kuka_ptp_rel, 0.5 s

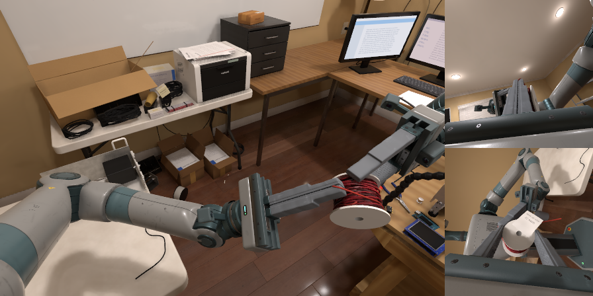R joints 63 41 -49 97 -34 95 20, 459 -126 440, -66 69 -29, 23 -17 -96, 73. L joints 57 34 -91 124 58 41 155, 416 -84 468, 1 -76 65, -92 -26 -29, 0. Torso joints 751. Head 14 39. Camera 139 20 747, 75 19 -63, 25 -97 0

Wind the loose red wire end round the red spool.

R: GRIP(63.6)
L: PTP_REL {A1 0.07, A2 0.01, A3 -0.03, A4 0.05, A5 0.09, A6 -0.01, A7 0.23}
L: GRIP(30.2)
